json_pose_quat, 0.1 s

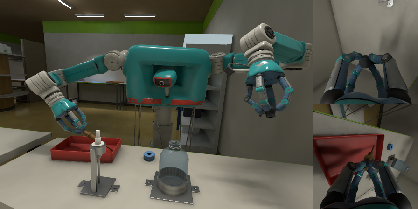R 299 -357 95, 6 62 -78, 76 49 44, 5, tips 0 -7 124, 8 0 122, 0 12 123, -9 0 124. L 525 188 244, 50 -9 -86, -74 -56 -38, 23, tips 0 18 123, 18 0 122, 0 -19 122, -18 0 122. Base. Camera 863 -124 309, -98 9 -19, 8 100 5
{"right": {"position": [0.299, -0.357, 0.095], "rotation": [0.111, -0.402, -0.855, -0.309], "gripper": 0.005, "thumb": [0.000, -0.007, 0.124], "index": [0.008, 0.000, 0.122], "middle": [0.000, 0.012, 0.123], "ring": [-0.009, 0.000, 0.124]}, "left": {"position": [0.525, 0.188, 0.244], "rotation": [0.085, -0.845, 0.464, -0.251], "gripper": 0.023, "thumb": [0.000, 0.018, 0.123], "index": [0.018, 0.000, 0.122], "middle": [0.000, -0.019, 0.122], "ring": [-0.018, 0.000, 0.122]}, "base": [0.000, 0.000, 0.000]}

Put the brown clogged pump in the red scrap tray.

{"right": {"position": [0.297, -0.375, 0.064], "rotation": [0.110, -0.403, -0.855, -0.306], "gripper": 0.000, "thumb": [0.000, 0.003, 0.118], "index": [-0.003, 0.002, 0.116], "middle": [0.000, -0.006, 0.114], "ring": [0.005, 0.002, 0.115]}, "left": {"gripper": 0.008, "thumb": [0.001, 0.004, 0.117], "index": [-0.004, -0.004, 0.110], "middle": [0.003, 0.004, 0.109], "ring": [0.002, -0.004, 0.110]}}
